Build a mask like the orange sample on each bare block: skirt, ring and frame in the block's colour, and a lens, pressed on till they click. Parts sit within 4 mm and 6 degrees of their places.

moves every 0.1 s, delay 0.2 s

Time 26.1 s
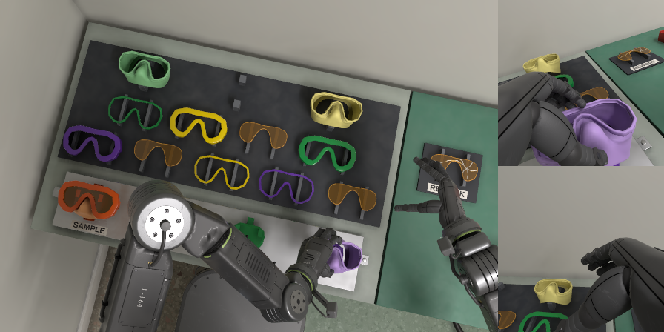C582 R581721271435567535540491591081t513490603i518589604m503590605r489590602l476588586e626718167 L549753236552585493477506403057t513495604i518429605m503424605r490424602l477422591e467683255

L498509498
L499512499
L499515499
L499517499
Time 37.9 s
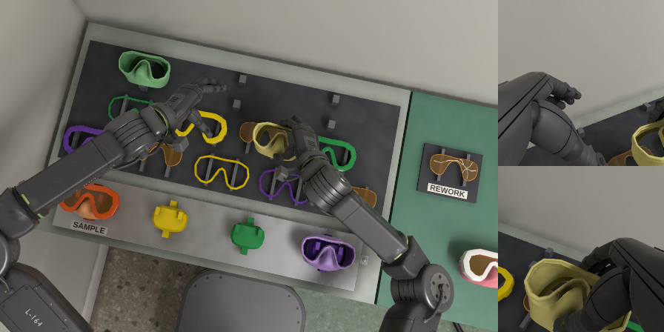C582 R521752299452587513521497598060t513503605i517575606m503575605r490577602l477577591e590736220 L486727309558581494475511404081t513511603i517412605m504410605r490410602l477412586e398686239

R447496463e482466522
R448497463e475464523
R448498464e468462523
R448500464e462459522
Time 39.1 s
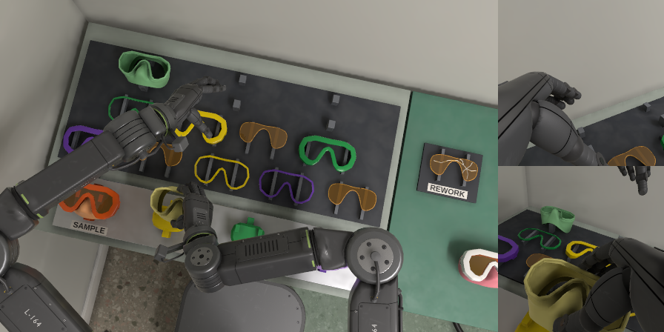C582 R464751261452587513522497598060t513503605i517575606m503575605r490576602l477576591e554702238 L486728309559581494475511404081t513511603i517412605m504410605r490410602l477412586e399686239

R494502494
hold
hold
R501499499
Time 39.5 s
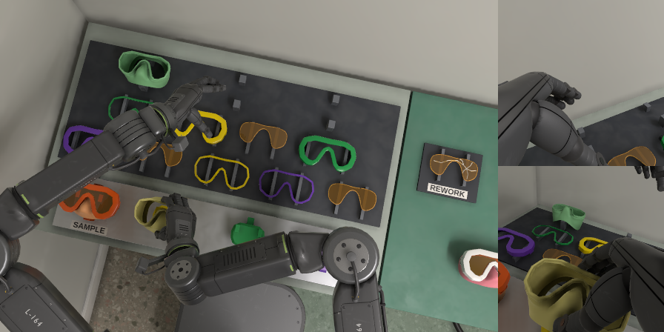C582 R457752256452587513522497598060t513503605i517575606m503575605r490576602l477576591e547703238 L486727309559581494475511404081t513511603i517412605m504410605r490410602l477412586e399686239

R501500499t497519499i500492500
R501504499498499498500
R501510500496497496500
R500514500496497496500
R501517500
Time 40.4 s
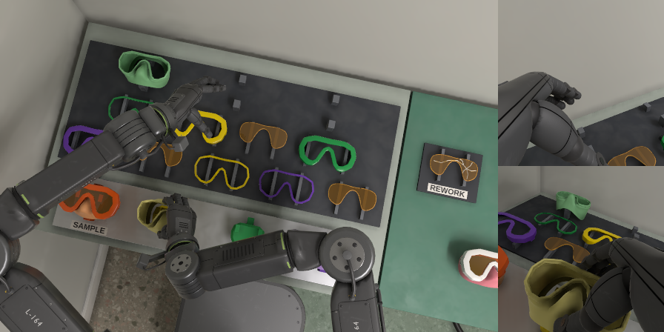C582 R457759256455589508518500598060t513503605i517575606m503575605r490576602l477577591e546706238 L486727309559581494475511404081t513511603i517412605m504410605r490410602l477412586e399686239

R501518498e502525497
R501514498e499518497
R500510499e500512498
R501507499e502511498
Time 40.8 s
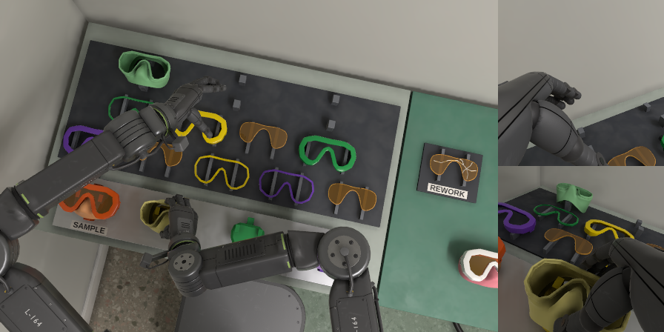C582 R457766256455589508519500598060t513503605i517575606m503575605r490576602l477577591e547717237 L486727309559581494475511404081t513511603i517412605m504410605r490410602l477412586e399685239

R501505499e501514497
Re502513497
R500501499
hold
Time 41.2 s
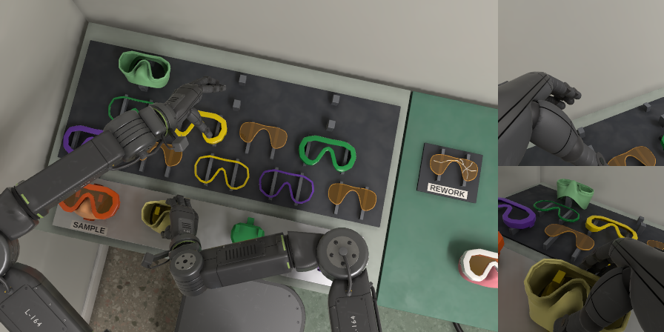C582 R457769256455589508519500598060t513503605i517574606m503575605r490576602l477577591e547722236 L486727309559581494475511404081t513511603i517412605m504410605r490410602l477412586e399685239

hold
hold
R501499499t499510500i500496500m500498500r500498500l500499500
Rt500499500i500499500m500499500r500500501l500501500
Ri500501500m500501500r500501500
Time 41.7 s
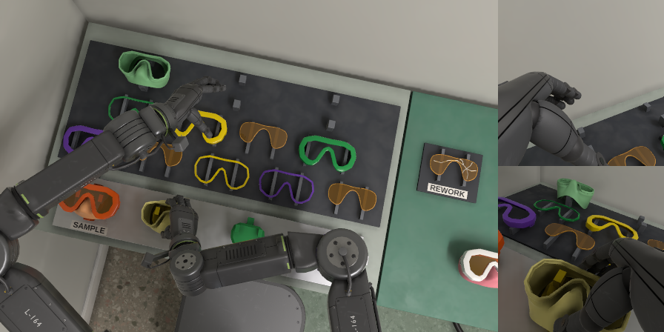C582 R457770256455589508519500598060t513503605i517574606m503575605r490576602l477577591e547724236 L486727309559581494475511404081t513511603i517412605m504410605r490410602l477412586e399685239

Rt500499500i500502500m500502500r500502500l500502499
Rt500499500i500503500m500503500r500503499l500503499
Rt500498500i500503500m500504500r500504500l500504499
Rt499492499i500507500m500510500r500509500l501507497
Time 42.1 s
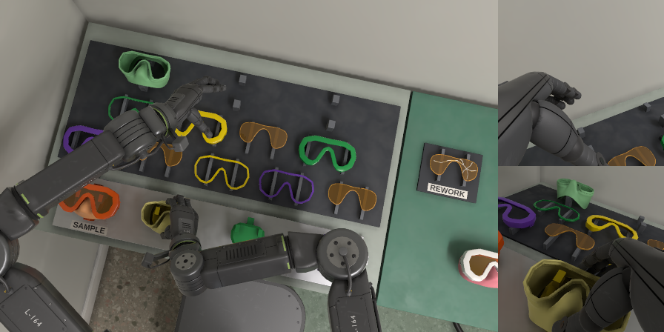C582 R457769256455589508519500598064t513500605i517576606m503576605r490577602l477577591e547724236 L486727309559581494475511404081t513511603i517412605m504410605r490410602l477412586e399685239

Ri500509499m500510500l500508496
Rr500507500
Rt500498500i500504500r500503500
Ri500502500
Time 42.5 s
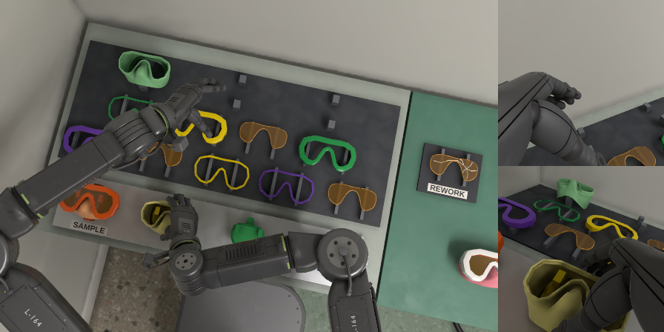C582 R457769256455589508519500598078t512493604i518583606m503585606r490585602l477582589e547724236 L486727309559581494475511404081t513511603i517412605m504410605r490410602l477412586e399685239

hold
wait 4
R501498499
R501497499
R501494499
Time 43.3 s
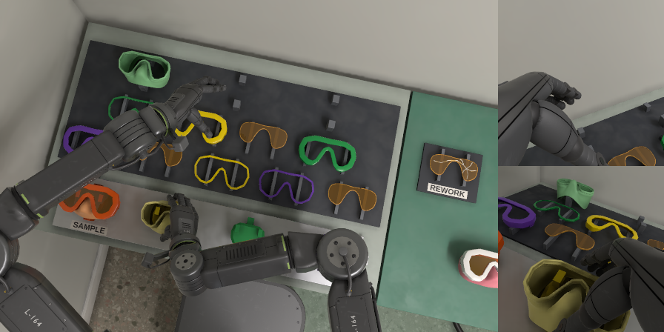C582 R457769256455589508519500598081t512491604i518587605m503588606r490588602l477585588e547724236 L486727309559581494475511404081t513511603i517412605m504410605r490410602l477412586e399685239

R501491499
R500485499e499487503
R500478499e500476505
R500470498e498469505
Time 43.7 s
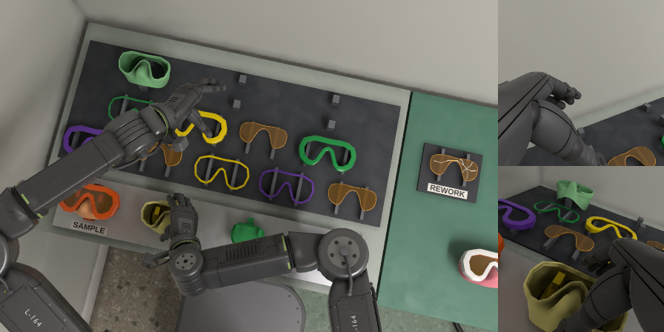C582 R457768256455589508519500598081t512491604i518587605m503588606r490588602l477585588e547723236 L486727309559581494475511404081t513511603i517412605m504410605r490410602l477412586e399685239

R501464498e500462505
R501468498e500469503
R501480499e499482501
Re499494500
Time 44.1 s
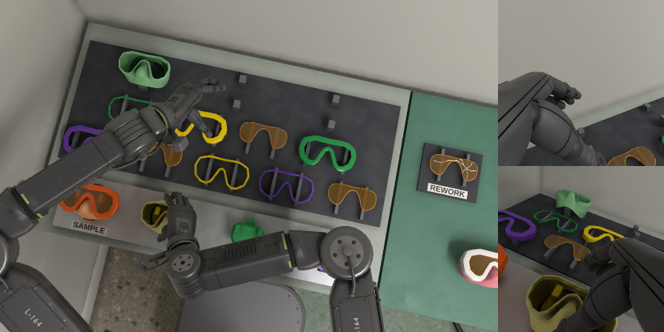C582 R457759256455589508519500598081t512491604i518587605m503588606r490588602l477585588e547713237 L486727309559581494475511404081t513511603i517412605m504410605r490410602l477412586e399685239

hold
hold
hold
L501498498500500499500
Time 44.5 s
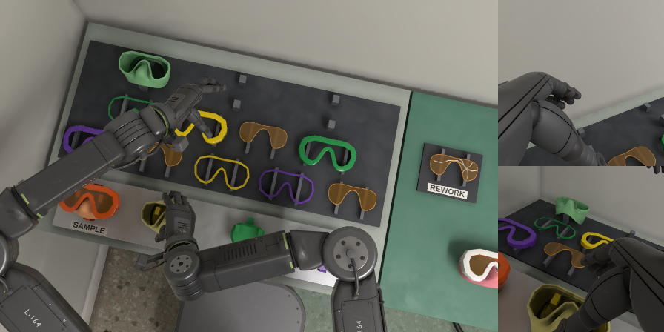C582 R457754256455589508519500598081t512491604i518587605m503588606r490588602l477585588e547708238 L486728309559581494475511404081t513511603i517412605m504410605r490410602l477412586e399685239

L503496498497498496500
L505493499493495490500
L508489500487491483500
L511483502481487475500e501505502
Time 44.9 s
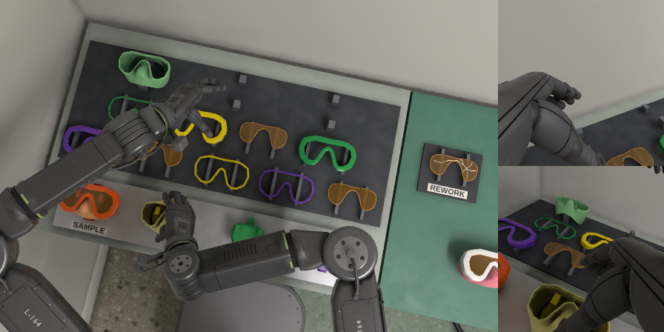C582 R457754256455589508519500598081t512491604i518587605m503588606r490588602l477585588e547708238 L486727309560580494476510403081t513511603i517412605m504410605r490410602l477412586e399685239

L512477505474483466500e501505502
L510469511468478458500e501505502
L505464518462474451500e500507502
L498460525456472445500e499510502
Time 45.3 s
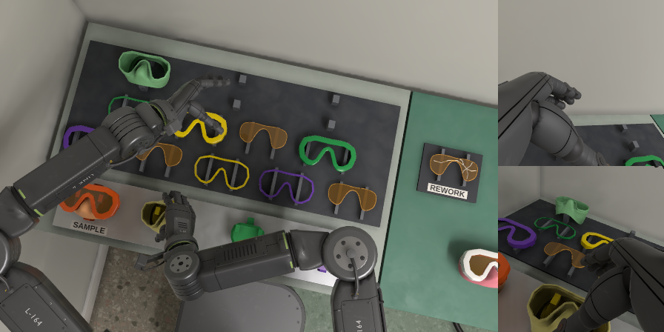C582 R457754256455589508519500598081t512491604i518587605m503588606r490588602l477585588e547709238 L490720310584553489493489401081t513511603i517412605m504410605r490410602l477412586e399687239

L488459533451469438500
L475461541446467432500
L461469547442466427500
L449481550440465423500
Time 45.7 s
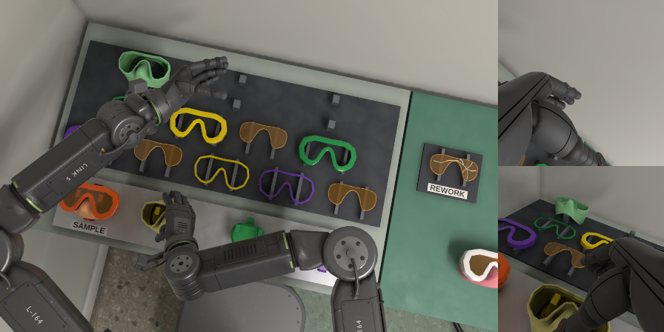C582 R457754256455589508519500598081t512491604i518587605m503588606r490588602l477585588e547709238 L490706319600496505502446416081t513511603i517412605m504410605r490410602l477412586e398689240

L439496550438464420500
L433512545438463417500
L432529537439462415500e498513500
L436544525441462415500e498516501
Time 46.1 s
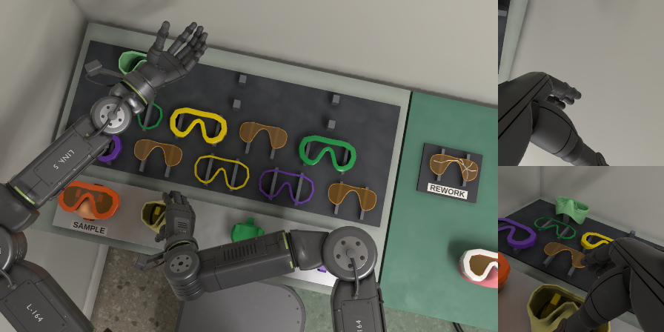C582 R457754256455589508519500598081t512491604i518587605m503588606r490588602l477585588e547709238 L469697341542447574451418470081t513511603i517412605m504410605r490410602l477412586e397693240

L444555513443462416500e499515502
L454560501446461420500e500510502
L466560491449460427500e502504503
L478557484452460436500e504499503
